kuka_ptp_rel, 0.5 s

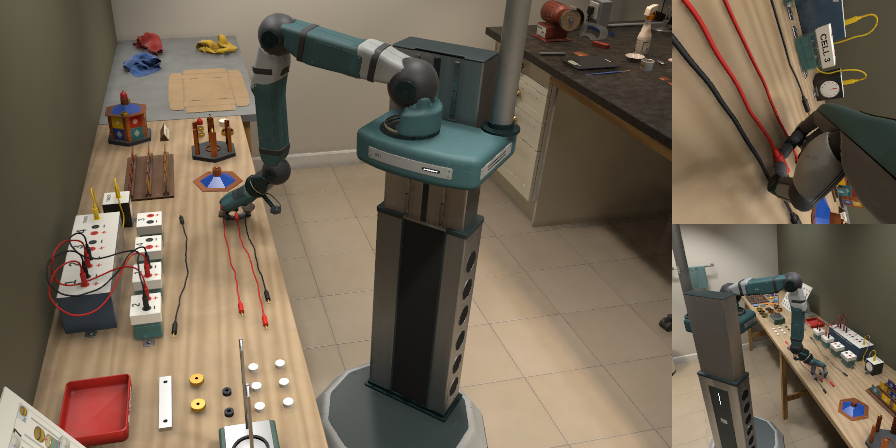R joints 80 71 111 -49 -44, 136 -493 2, -36 -35 -86, 69 -72 1, 2, tips 16 32 108, 19 54 110, 6 46 62. Torso joints 829. Base. Camera 1353 645 947, -72 -47 -50, -55 83 1

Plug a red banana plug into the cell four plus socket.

PTP_REL {A1 0.07, A2 0.08, A3 -0.12, A4 0.03, A5 -0.06}
GRIP(14.6)
SET_thumb({thumb_x -1.3, thumb_y -19.1, thumb_z 5.4})
SET_index({index_x -3.8, index_y 25.4, index_z 6.3})
SET_middle({middle_x 0.0, middle_y -1.0, middle_z 3.8})
SET_base({forward -0.2, left 0.0, turn_left -0.05})
